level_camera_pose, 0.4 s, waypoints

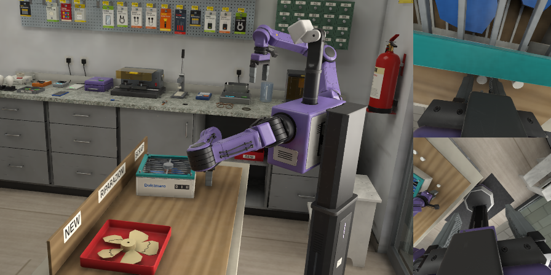R 268 336 2001, 0 100 0, 66 0 75, 94. L 45 758 1716, 0 100 0, 2 0 100, 34. Base. Camera 787, 1 31 95, 100 -5 0
R567584750500600500566500575094 L511690679500600500502500600034 B500500500

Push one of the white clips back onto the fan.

L511690679499600500502500600000
